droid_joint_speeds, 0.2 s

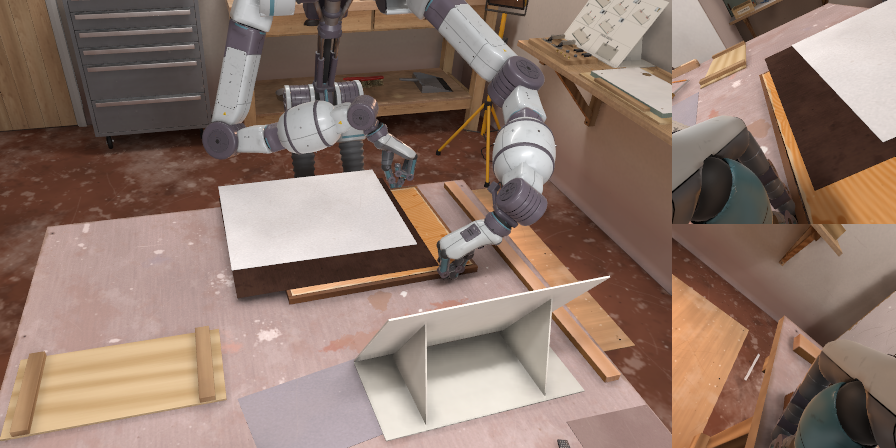R joints 26 22 -58 128 16 -74 -17, 356 123 781, 22 -6 -97, 20 98 -2, 0, tips 22 48 153, 25 62 154, 9 54 83. L joints 78 28 -72 58 103 -67 -65, 780 116 784, -14 -1 -99, -10 100 0, 0, tips 21 -49 153, 26 -65 155, 9 -54 85. Torso joints 510. Base. Camera 1754 -424 1678, -79 20 -57, 24 97 2

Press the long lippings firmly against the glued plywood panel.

[0.02, -0.01, 0.01, -0.02, 0.01, 0.01, -0.01, 1.00, 0.000, 0.008, -0.003, -0.001, -0.012, -0.004, 0.000, 0.002, -0.005, -0.02, 0.03, 0.00, 0.06, -0.01, 0.02, 0.03, 1.00, 0.000, 0.000, 0.000, 0.000, 0.000, 0.000, 0.000, 0.000, 0.000, 0.000, 0.000, 0.000, 0.00]
